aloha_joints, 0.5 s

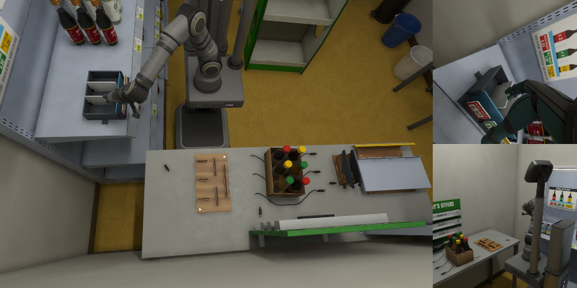R joints 83 14 42 102 -59 69 70, 257 -385 222, -37 -2 -93, -10 -99 6, 81, tips 12 -10 103, 17 89 104, 3 84 106. Torso joints 536. Base. Camera 782 -100 1098, -34 11 -93, 7 99 9
[1.449, 0.250, 0.733, 1.784, -1.032, 1.204, 1.224, 1.00, 0.012, -0.010, 0.103, 0.017, 0.089, 0.104, 0.003, 0.084, 0.106, 0.536, 0.000, 0.000, 0.000]

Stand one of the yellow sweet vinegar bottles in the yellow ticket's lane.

[1.442, 0.258, 0.734, 1.779, -1.037, 1.212, 1.229, 1.00, 0.012, -0.011, 0.103, 0.018, 0.089, 0.104, 0.003, 0.089, 0.105, 0.536, 0.018, 0.001, 0.000]
